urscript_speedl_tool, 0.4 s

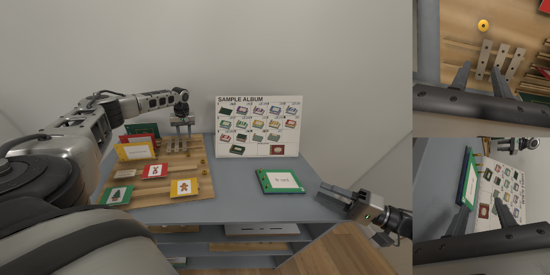R 406 437 269, -70 19 69, -27 -96 -1, 50. L -111 417 565, 0 100 -1, -99 -1 -14, 40. Base. Camera 504, 0 60 80, 100 0 0

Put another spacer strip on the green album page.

speedl(in_tool([0.006, 0.002, -0.005, 0.00, 0.00, 0.00]), a=5) # right
rq_move(139) # right
speedl(in_tool([-0.001, 0.000, 0.001, 0.00, 0.00, 0.00]), a=5) # left
rq_move(162) # left
set_base([0.000, 0.000, 0.000])
